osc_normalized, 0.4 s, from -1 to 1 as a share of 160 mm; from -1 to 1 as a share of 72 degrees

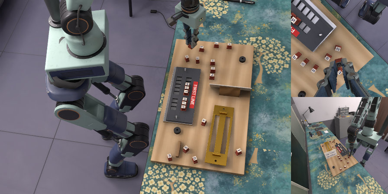R 420 30 112, 1 0 -100, -70 72 0, 13. Camera 319 -952 1270, -6 54 -84, 99 -5 -11

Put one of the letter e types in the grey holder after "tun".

[-0.119, -0.591, -0.018, -0.001, -0.002, 0.302, 0.86]
